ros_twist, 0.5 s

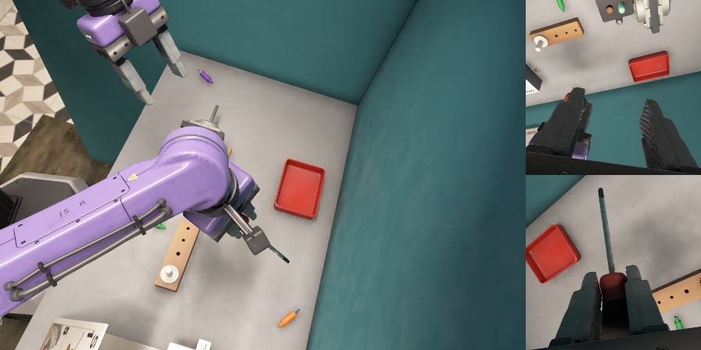R 669 -176 185, 33 9 -94, -54 -80 -26, 26. L 529 -22 310, 43 -19 -88, 60 79 12, 55. Camera 640 -404 788, 9 46 -88, 99 6 13

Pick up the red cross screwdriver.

right_twist: {linear: {x: -0.048, y: 0.016, z: 0.068}, angular: {x: 0.42, y: 0.31, z: -0.38}}
right_gripper: {position: 0.000}
left_twist: {linear: {x: 0.054, y: -0.119, z: 0.004}, angular: {x: -0.02, y: -0.38, z: -0.52}}
left_gripper: {position: 0.055}
